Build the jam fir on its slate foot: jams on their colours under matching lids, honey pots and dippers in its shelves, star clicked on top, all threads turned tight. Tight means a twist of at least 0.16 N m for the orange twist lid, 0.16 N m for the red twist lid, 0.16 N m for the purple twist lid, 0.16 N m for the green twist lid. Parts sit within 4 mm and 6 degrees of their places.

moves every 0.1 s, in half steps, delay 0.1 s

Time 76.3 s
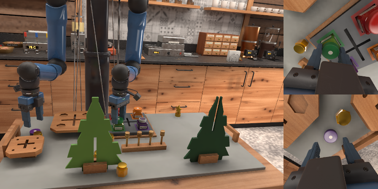C520 R390620460500600500471500404062e387575539 L480619476500600500562500578044e489573554

L499500501500568500500
L500500500500570500500
L500500500500564500500
L500500500500554500500
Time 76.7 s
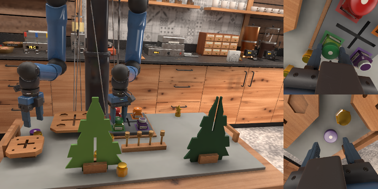C520 R389620460500600500471500404062e387575539 L480619476500600500591500541044e489573554

L500500500500536500500
hold
hold
hold
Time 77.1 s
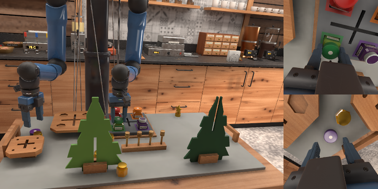C520 R389620460500600500471500404062e387575539 L480619476500600500596500526043e489573554

L500500500500502500510
L500500500500502500508
hold
hold
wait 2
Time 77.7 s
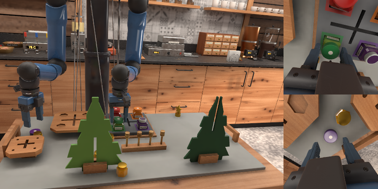C520 R389620460500600500471500404062e387575539 L480619476500600500597500526051e489573554

L500500500500486500500
L500500500500464500500
L500500500500436500500
L500498500500412500500
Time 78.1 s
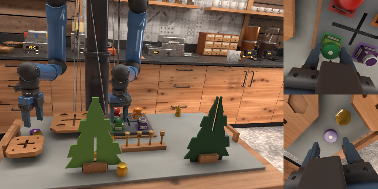C520 R389620460500600500471500404062e387575539 L480619476500600500590500544051e489573554

L500498500500410500500
L500500500500424500500
L500500500500450500500
L499500501500478500500
